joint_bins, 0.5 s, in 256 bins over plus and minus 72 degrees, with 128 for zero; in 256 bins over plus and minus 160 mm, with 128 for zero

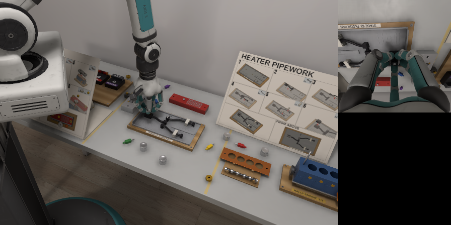R joints -21 45 124 3 10 -63, 431 144 64, 1 1 -100, 16 99 2, 20, tips 0 -15 146, 14 -5 146, 12 17 147, -12 15 146, -19 -6 146. Torso joints 815. Base. Camera 208 -659 733, 28 72 -64, 95 -32 6

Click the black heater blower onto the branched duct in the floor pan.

128 129 128 129 126 127 8 128 128 129 128 128 128 128 128 128 129 127 128 128 129 128 128 128 128 128
